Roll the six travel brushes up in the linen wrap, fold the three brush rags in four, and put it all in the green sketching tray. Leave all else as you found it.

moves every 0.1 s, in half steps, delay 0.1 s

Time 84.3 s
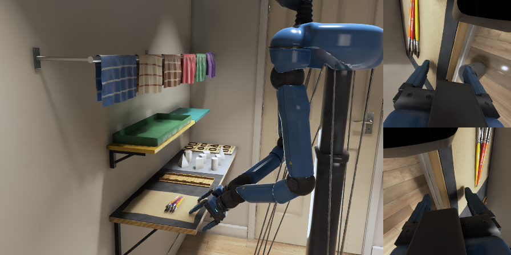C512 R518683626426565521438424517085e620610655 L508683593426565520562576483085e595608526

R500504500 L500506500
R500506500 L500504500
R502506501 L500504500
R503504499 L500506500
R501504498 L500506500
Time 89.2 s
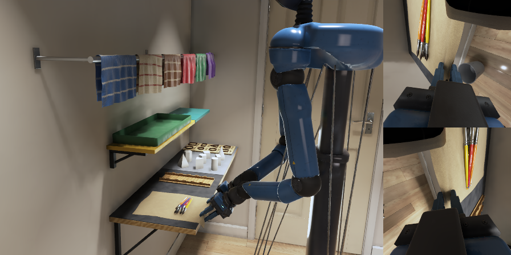C512 R523677624427565520438424518019e623609660 L514677591426565520562576483019e598606519

R496494501500500500497 L496494501500500500497
hold
L496496501499500502503
R496498501500500500504
R500500500500500500500 L497500501500500500500
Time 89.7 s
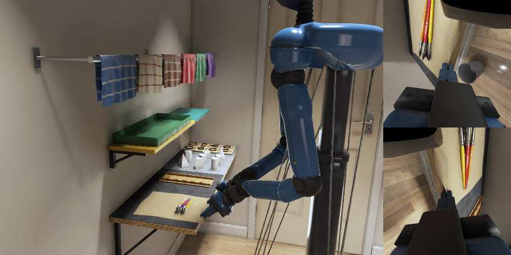C512 R522676624427565520437424518003e623609659 L513676592427565520562576483002e598606519

hold
hold
hold
R498502499500500500497 L498502499500500500497
hold
hold
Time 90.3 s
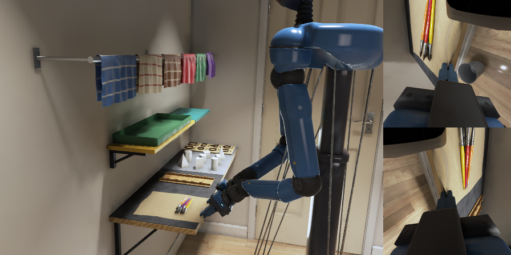C512 R522676624427565520437424518004e623609659 L513675592427565520563576483004e598606519

R497500501500500500509 L497502501500500500508
hold
L497500501
hold
R500502500500500500490 L497502501500502500490
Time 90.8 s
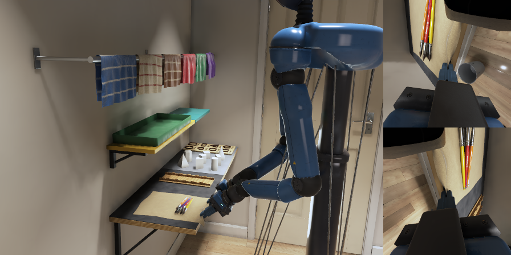C512 R522676624427565520437424518003e623609659 L513675592427565520563576483002e598606519

hold
hold
R497500501
hold
hold
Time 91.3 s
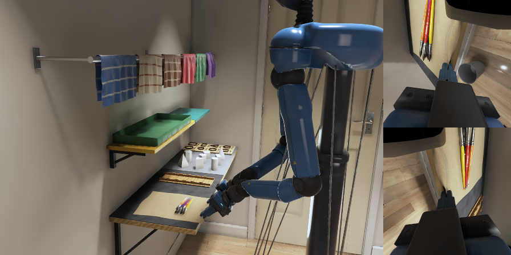C512 R522676624427565520438424518002e623609659 L513676592427565521562576482002e598606519

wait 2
R505498498 L504498499
R514494496502500501500 L512494496502498501500
R518492496 L517494493501498503500
R521492495 L520494492
R522494493 L521494495
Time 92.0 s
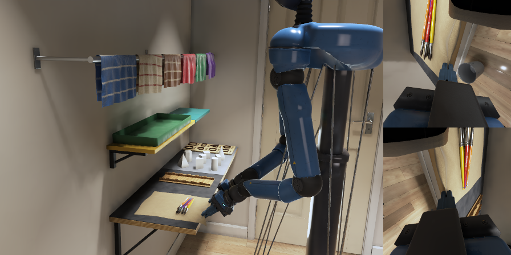C512 R525675624427565521438424517002e624608661 L515675591426564520562577483002e598605517

R522496493 L523496495
R521498495 L524498494
R518500496 L522498493
R510500497 L521498495
L519498494
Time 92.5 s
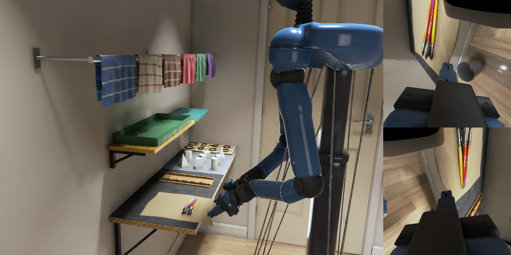C512 R531674622426565521438424517002e625608665 L522674589426564520562577483002e597604511

hold
hold
L500500500
hold
hold
R501498498
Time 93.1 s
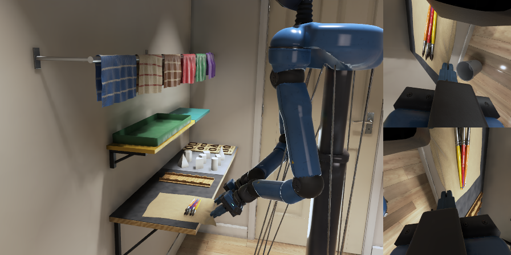C512 R531674622426565521438424517002e625608665 L524673588426564520562577483002e596603509

R501492498499500496500 L497494501498500495500
R502486501497500490500 L497486501498500489500
R501482503496502488500 L495482502496500486500
R502478501495500485500 L493480502495500485500
R500478500495500483500 L493480502495500483500
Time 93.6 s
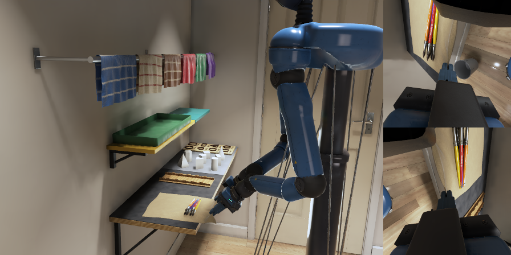C512 R531670622432570519432429519002e626607665 L523671589432571519568571481002e598603510

R500480500496500486500 L492480504495500483500
R498482499496500486500 L492482504496500486500
R496484501496500486500 L491484501496500488500
R493486502496500488500 L490486503496500488500
R491486501496500488500 L490486505496500488500
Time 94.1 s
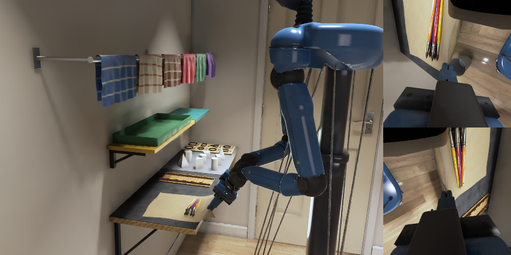C512 R531665622442580516423440521002e627608662 L521665589442580516577560478002e601604515

R489486502498500489500 L489486502498500489500
R488488504498502489500 L489486502498500489500
R486488504496502488500 L488488504496500488500
R483488505496500488500 L488490504496500488500
R485490505498500489500 L486490504496500488500
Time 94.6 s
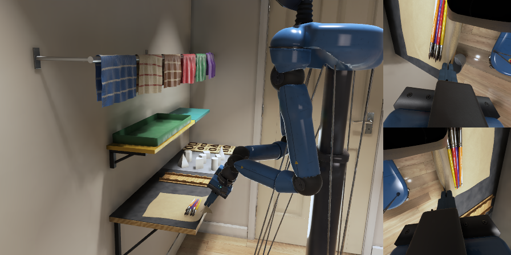C512 R527662623452587513417450524002e624609657 L518662591452587513583550477002e600606522

R485492505498500489500 L486492504496500488500
R485494505496500486500 L486494504496500486500
R483494505496500486500 L483494505496500486500
R482494504496500486500 L481494506495500483500
R481494506495500483500 L481494506495500483500
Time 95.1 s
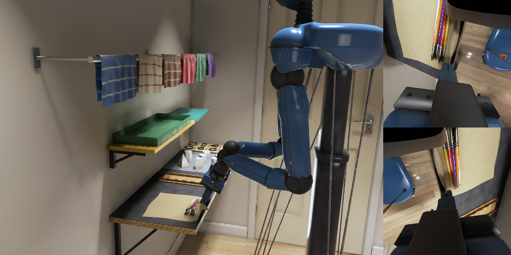C512 R523660624463592511411461525002e618610652 L514660592464593510589538475002e595609531

R479494505495500483500 L479494505495500485500
R479496505495500483500 L479496505495500485500
R482496504495500485500 L481498506497500484500
R483498505496500486500 L483498505497500484500
R483500507496500486500 L483498505496500486500
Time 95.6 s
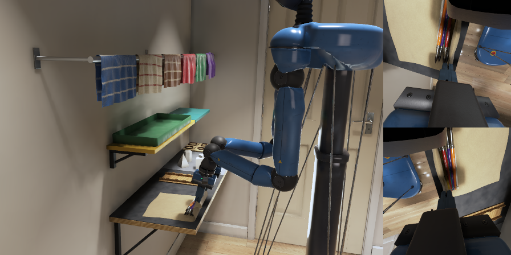C512 R517659626477597506406477526002e607611647 L508659593478597507594523474002e585611540

R483502505496500486500 L483502505496500488500
R483502505496500488500 L483504505496500488500
R483504505498500489500 L483504505496500488500
R483506505498500489500 L483506505496500488500
R484508503496500488500 L486508504496500488500
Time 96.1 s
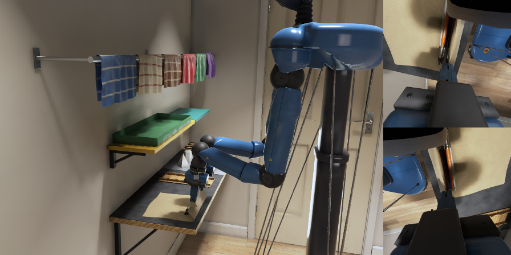C512 R513660627490599503404489527002e597610645 L503660595490599503596510473002e575610547

R486508504496500488500 L486508504498500489500
R488508504498500489500 L486508504498500489500
R486508504498500489500 L486508504496500488500
R486508504496500488500 L488508504496500488500
R488510504496500488500 L488510504498500489500
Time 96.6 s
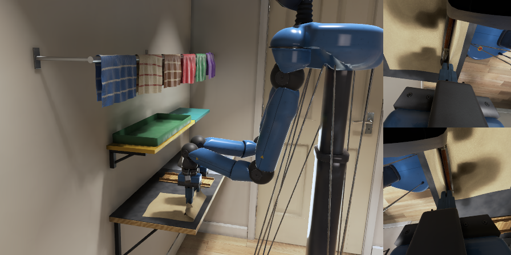C512 R508662628501600500404501527002e587608643 L499662596502600499596498473002e567609553

R488512504496500488500 L488512504496500488500
R488514504496500486500 L489514502496500486500
R489516502496500486500 L489514502496500486500
R490516503496500486500 L489516502496500488500
R490514503496500488500 L490514503496500488500
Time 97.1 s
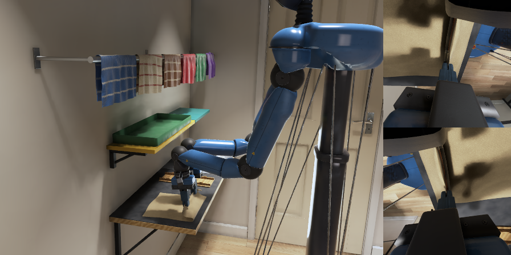C512 R505666629514599496405515527002e577605643 L496666597515599496595485473002e557606558

R493512502497500490500 L492512504497500490500
R495508502498500493500 L495508502498500493500
hold
hold
hold
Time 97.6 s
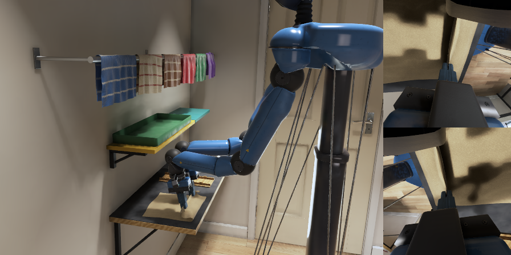C512 R503669630521598494406522526002e570602643 L494669597521597494594478473002e551603561

hold
R496504501501500498500 L496502501499500497500
R491506501499500496500 L491506501
R491506501 L490506503499498497500
R491504501501500498510 L493504502499498497510
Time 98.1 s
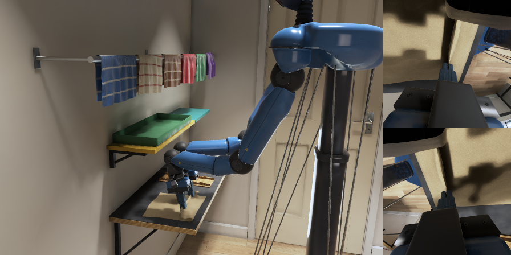C512 R502670630523597494406524526002e568601643 L493670597523597493594476474002e549603562

R496502501500500500505 L496500501501500498505
R498500499500500500507 L498500499500500500507
R500500500
L500500500
hold
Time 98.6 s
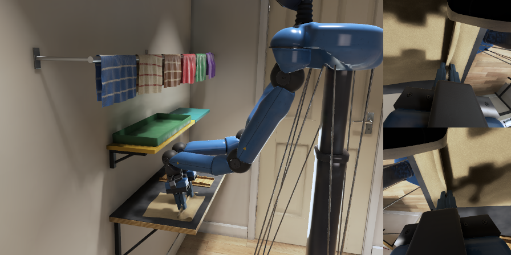C512 R501670630523597494407524526004e566600643 L492670597524597493594475474008e547602562

hold
L500500500
R500500500500500500504 L500500500500500500504
hold
R497500501 L497500501
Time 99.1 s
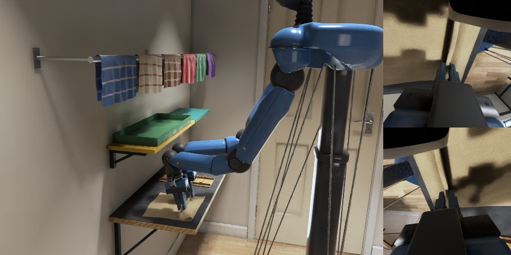C512 R501670630524597494407524526012e566600643 L492670597524597493594475474012e547602562

R495500502499500502500 L495500502501500503500
R490498503501500504500 L493500502502500505500
R488498504503500510500 L489500502503500510500
R486500504504500514500 L483498505504500512500
R484500503505500515500 L483498505504500514500
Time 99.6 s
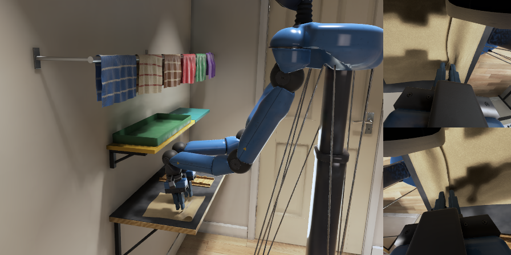C512 R499670631518598495405519527012e566600643 L490671598518598495595481474012e548602562

R483500505505500517503 L483500505505500517503
R486500504505500517500 L486500504505500517500
R490498503505500517507 L490498503505500517507
R495492502505500517500 L495492502505500517500
R499486502505500517513 L500486500505500517505
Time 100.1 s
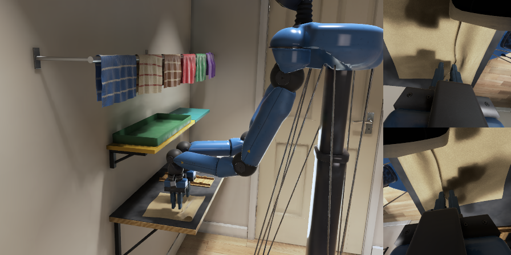C512 R495670632503600499404503527017e571603643 L486670599503600499596497474019e552604560

R503480499505500517500 L500478500505500517500
R503474499505500517505 L503474499503500516506
R503474499504500514500 L503476499504500514500
R503480499503500510500 L503480499502500511500
R502490501502500505500
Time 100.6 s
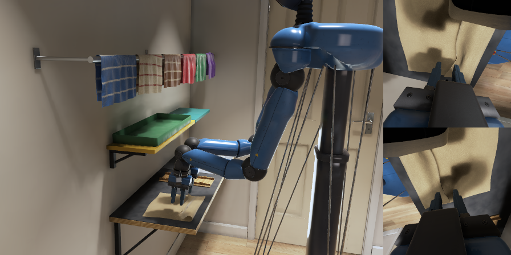C512 R496664632488599503404488527030e581606643 L486664599489599503596512474030e561607556

L500498500
hold
hold
R505500487496500499513 L508494490507502505503
R512500472494498498527 L516490480512502508504
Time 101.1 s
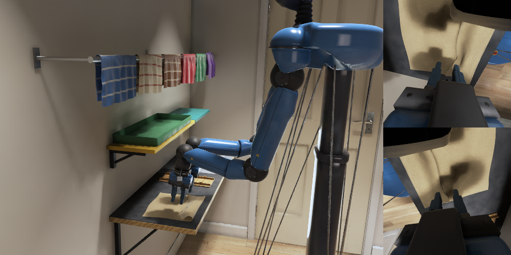C512 R496663631487599504405487527030e582607643 L486663599487599504595514474030e562608555

R517498464493498495500 L520486473515502512500
R519498460491500495532 L522484469517504512506
R517498464491500495500 L523486472517504512500
R517500470493498495505 L523488478517504512500
R515502476492500497500 L523490483519504513500
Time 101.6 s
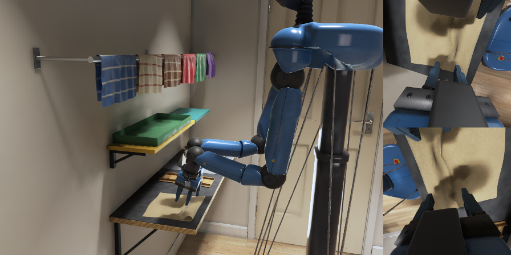C512 R500663622491600496404492527072e583607642 L492659591476595519592528474036e576610546

R513502481491500497500 L526490486518504515503
R512502483491500495500 L529492489518504515500
R512504483493500495504 L529492491518506515500
R510506484495500496500 L527492490518508515500
R508508488495500496500 L524492492515506516503
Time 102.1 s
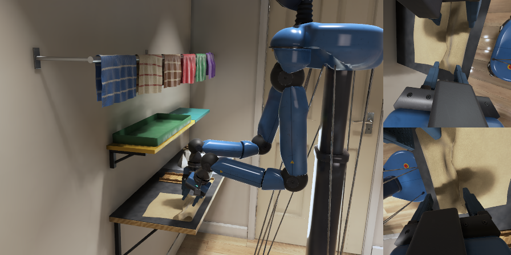C512 R504664616495599489404498527076e584607642 L500657588465586537586545476039e593610538

R506508489494500498500 L521494495515504516500
R505510493 L518496498515506516500
R502516494 L514498503512504519500
R499522496500500500503 L514502509510502520500
R498526495 L514506515508502524500
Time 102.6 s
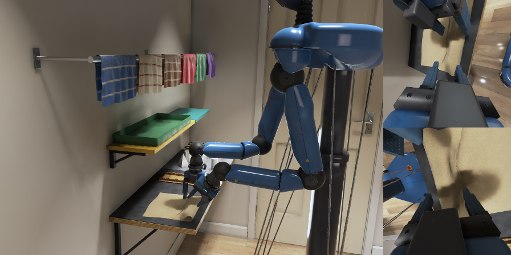C512 R505668614496599487404500527076e585607641 L505656588453573549576562479042e607607535

R498528495 L512506521506500525503
R499526497 L510506519505498521500
R501522498 L507504515505498517500
L506502508501500509500
R500502500
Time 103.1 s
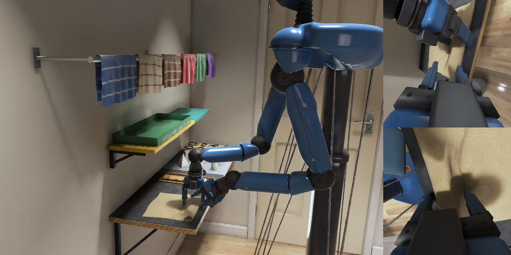C512 R505675613496599487404500527079e584607641 L508657592440561553562576483045e613604529

L500500500
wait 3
R500500500500500500497
hold
hold
R500500500500500500497
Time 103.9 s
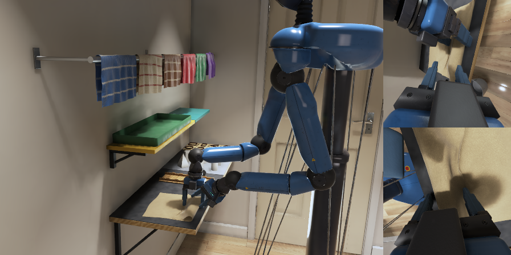C512 R505675613496599487404500527076e584607641 L508657592440561553562576483045e613604528

hold
hold
R500500500500500500497
hold
R502500501500500500497
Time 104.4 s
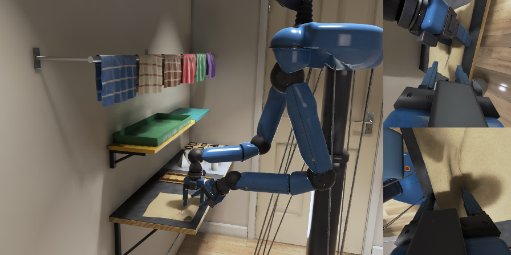C512 R504675613496599487404500527070e583607641 L508657592440561553562576483045e613604528

hold
R500500500500500500497
hold
R500498500500500500497
hold
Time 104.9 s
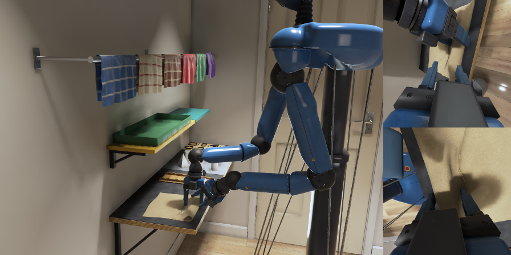C512 R505675613496599487404500527061e584607641 L508657592440561553562576483045e613604528

R500500500500500500497
hold
R500500500500500500497
hold
hold
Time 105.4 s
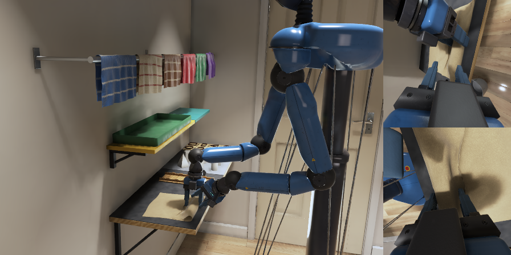C512 R505675613496599487404500527055e584607641 L508657592440561553562576483045e613604528

hold
R500500500500500500497
hold
hold
hold
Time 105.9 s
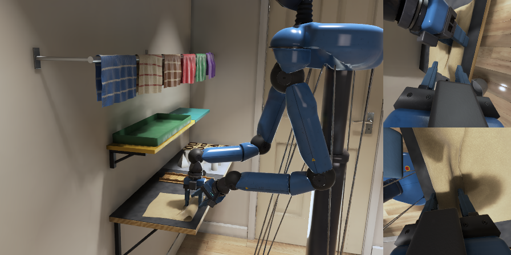C512 R505675613496599487404500527052e583607641 L508657592440561553562576483045e613604528

R500498500500500500497
hold
hold
hold
R500500500500500500497
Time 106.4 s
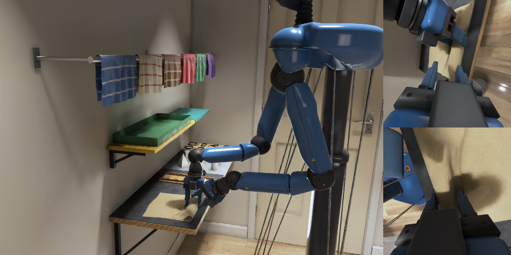C512 R504675613496599487404500527049e583607641 L508657592440561553562576483045e613604528

hold
R500500500500500500497
hold
R502500501500500500497
hold
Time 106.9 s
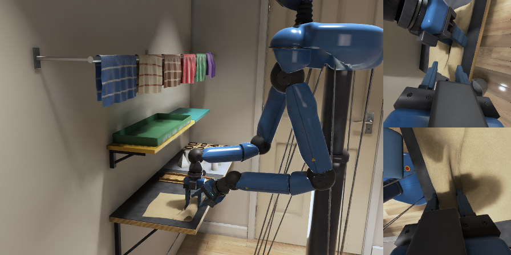C512 R504675613496599487404500527045e583607641 L508657592440561553562576483045e613604528

hold
hold
hold
hold
hold
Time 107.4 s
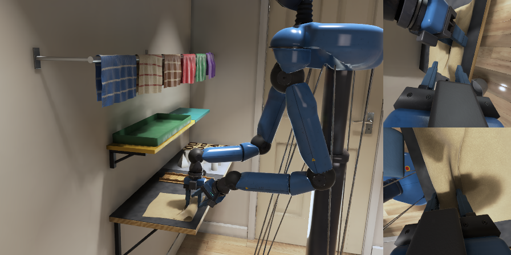C512 R505675613496599487404500527045e584607641 L508657592440561553562576483045e613604528

hold
hold
hold
hold
hold
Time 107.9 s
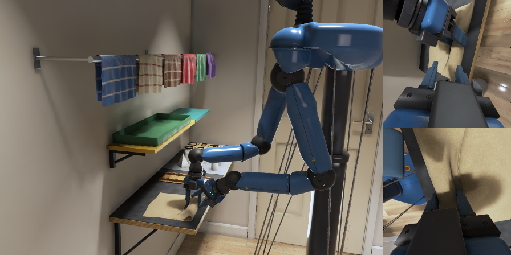C512 R505675613496599487404500527045e584607641 L508657592440561553562576483045e613604528

hold
R500498500498500493500 L501500503501500503500
R500496500496500488500 L501502503
R501494498495500485497 L504504501501500503500
R501494498496498482500 L503502503501500504500
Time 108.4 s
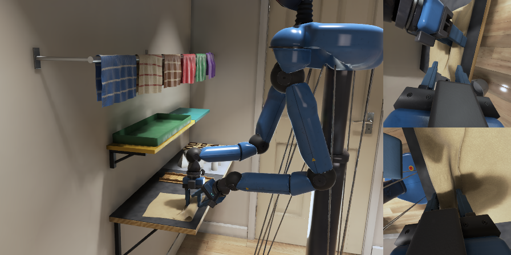C512 R505674613502599485404506527044e581606641 L508658593439559553561577483045e613604528

R502492501495498479500 L503502503
R502490501495500479500 L503502503501500503500
R501490498494500481500 L502502505501498504500
hold
hold
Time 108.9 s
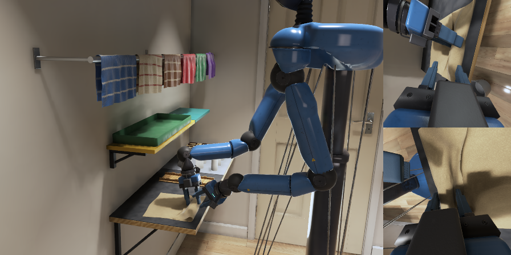C512 R505672613520596480407525525042e571602640 L509658594437557553558580484045e613603526

hold
R501500498503500503510 L501500498
R499500497508500507520 L499500496501500503500
R499500497509500510500 L499502491502500505500
R499500496510500512525 L499502491501500504500
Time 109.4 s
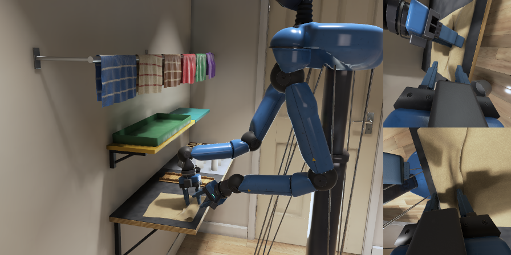C512 R505672613517597483406521526054e572603640 L508659593436556553557581484045e614603526

R502500494510498512500 L499502491501500504500
R499500496509498512500 L497500490
R498502495509500512500 L498500489
R499506496509500510500 L496500486
R499508496508500507500 L495500485
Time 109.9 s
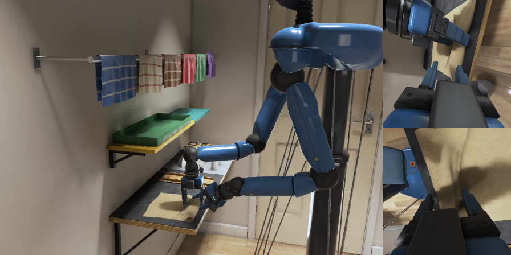C512 R505672611506600493404507527072e577605638 L508659590435554553555582485045e616603528

R499510496508500507500 L495500485
R499510496506500506500 L496500486
R499508497504500506500 L500498489
L499498496
hold
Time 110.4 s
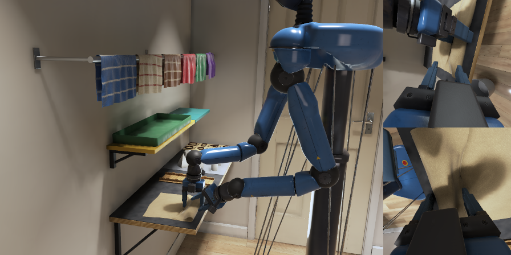C512 R504675610500600498404500527072e579605637 L507659587435554553555582485045e617603531

R500500500
hold
R500500500500500500493
hold
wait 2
R500500500500500500493
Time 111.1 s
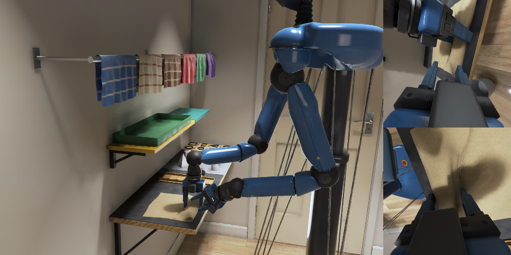C512 R504675610500600498404500527065e579605637 L507659587435554553555582485045e617603531

hold
R500500500500500500492
hold
hold
hold
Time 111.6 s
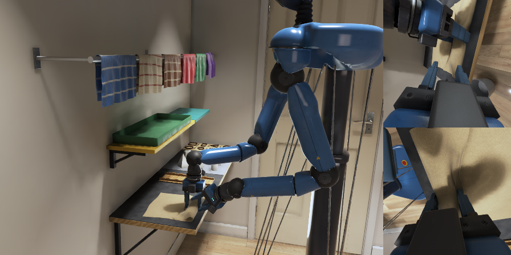C512 R504675610500600498404500527050e579605637 L507659587435554553555582485045e617603531

R500498500500500500497
hold
hold
hold
R500500500500500500496
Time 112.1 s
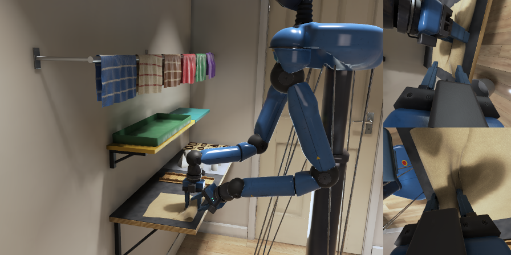C512 R504675610500600498404500527047e579605637 L507659587435554553555582485045e617603531

hold
R500500500500500500494
hold
R501500498500500500492
hold
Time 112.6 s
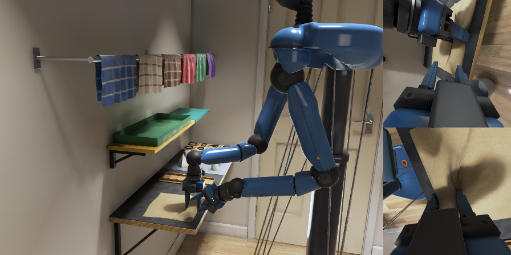C512 R504675610500600498404500527045e579605637 L507659587435554553555582485045e617603531

R506504500
hold
R502506501501500498497
hold
R500498500
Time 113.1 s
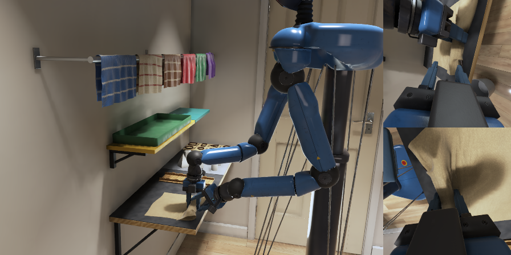C512 R504675610499600499404500527034e580605637 L507659587435554553555582485045e617603531

R500498500498500499496
hold
hold
R500500500500500500497
hold
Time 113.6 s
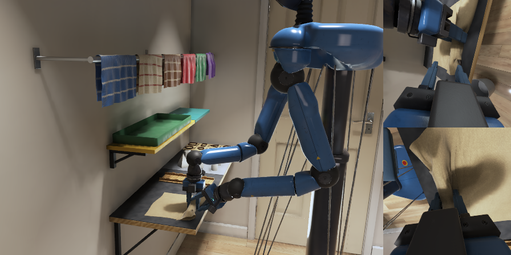C512 R504675610500600498404500527030e579605637 L507659587435554553555582485045e617603531

R500500500500500500495
hold
R500500500500500500493
hold
R500500500500500500492
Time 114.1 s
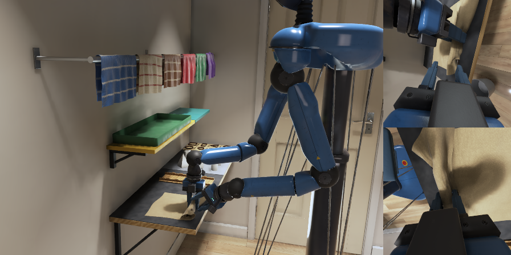C512 R504675610500600498404500527026e579605637 L507659587435554553555582485045e617603531

hold
hold
hold
hold
hold
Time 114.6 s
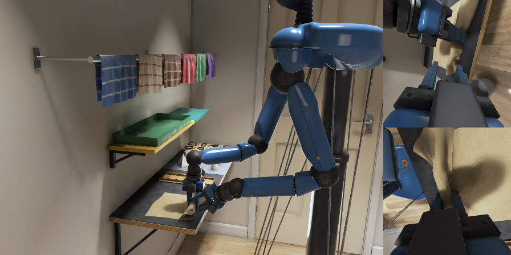C512 R504675610500600498404500527026e579605637 L507659587435554553555582485045e617603531

hold
hold
hold
hold
hold
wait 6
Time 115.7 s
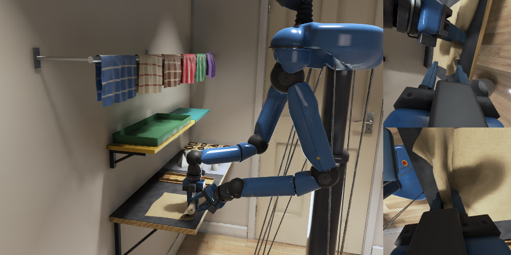C512 R504675610499600498404500527025e579605637 L507659587435554553555582485045e617603531

hold
hold
hold
hold
hold
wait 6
